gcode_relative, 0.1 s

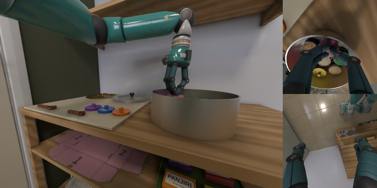R 247 -363 221, 0 1 -100, 0 100 1, 126, tips 0 -75 146, 12 74 147, -12 74 147. L 523 140 80, -5 2 -100, 87 -49 -5, 0, tips 0 8 144, 12 -7 146, -12 -10 146. Base. Head 34 9. Camera 168 52 120, 82 56 -15, 57 -83 0

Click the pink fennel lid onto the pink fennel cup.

T2 G91 G1 X1.0 Y0.0 Z-3.6
